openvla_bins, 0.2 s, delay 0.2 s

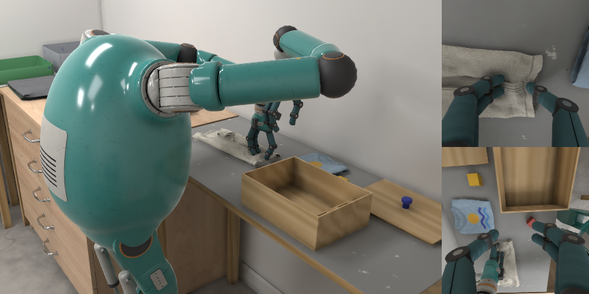R 176 -68 1354, 0 92 39, -80 24 -55, 55, tips 0 -37 146, 12 35 146, -12 35 146. L 137 21 1615, -1 91 40, 63 32 -71, 36, tips 0 27 145, 12 -26 147, -12 -26 146. Base. Camera 677, 1 -92 -40

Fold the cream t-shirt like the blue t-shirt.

128 128 128 128 128 128 111 128 128 128 128 128 128 128 128 128 127 127 129 128 128 128 42 128 125 128 128 131 128 128 130 128 128 128 128
